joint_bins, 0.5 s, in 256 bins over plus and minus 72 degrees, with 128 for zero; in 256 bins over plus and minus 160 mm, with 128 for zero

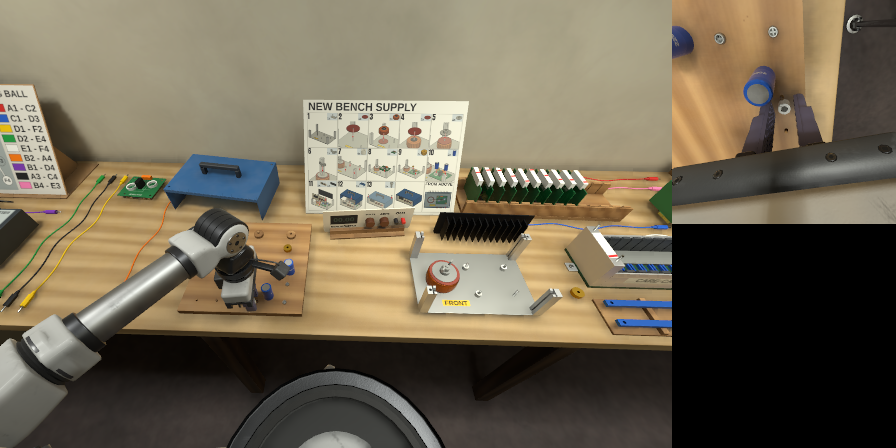R joints -96 87 97 131 97 86 50, 551 182 27, 0 0 -100, -100 -9 0, 23. Torso joints 669. Base. Head 0 48. Camera 249 0 609, 67 0 -74, 0 -100 0

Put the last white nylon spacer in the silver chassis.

128 129 127 128 127 129 128 0 128 128 128 128 128 128
